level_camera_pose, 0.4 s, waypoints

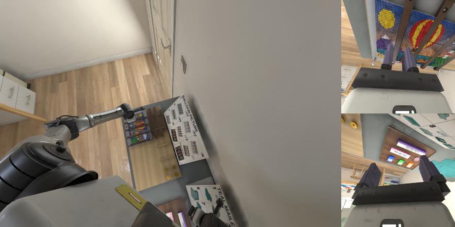R 127 718 -244, -17 98 -13, 79 6 -61, 94. L -287 909 307, 0 100 0, 34 0 -94, 24. Base. Camera 1795, 0 93 36, 100 0 0
R532680189483598487579506439094 L428727327500600500534500406024 B500500500

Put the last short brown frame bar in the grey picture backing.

R532679189483598487579506439094 L453725324500600500584500446024
